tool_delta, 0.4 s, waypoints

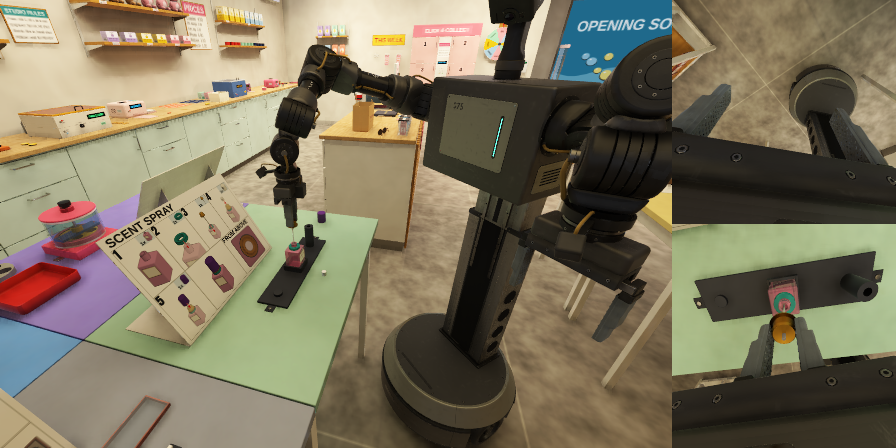R -133 418 763, -1 100 0, 19 0 98, 25. L 313 317 325, 0 100 0, -45 0 89, 110. Base. Camera 592, -1 49 87, 100 1 0

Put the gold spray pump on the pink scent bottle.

R499500556500500501492 L499499500 B500500500
